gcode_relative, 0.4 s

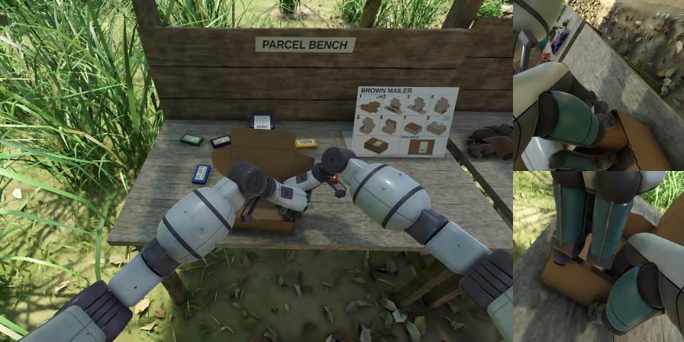R 649 -132 29, 0 0 -100, 10 100 0, 6, tips 22 48 151, 31 74 154, 5 75 154. L 599 -118 81, 34 -14 -93, 11 99 -10, 0, tips 45 -78 129, 28 -57 78, 8 -50 80. Base. Head 0 46. Camera 116 0 764, 70 0 -72, 0 -100 0

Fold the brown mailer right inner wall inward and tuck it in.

T1 G91 G1 X0.0 Y0.0 Z0.0 A0.0 B0.0 C0.0 S0.6
T2 G91 G1 X-21.4 Y-0.1 Z36.1
T2 M100 (thumb) 1.0 -5.2 -5.4
T2 M100 (index) 1.0 1.8 0.2
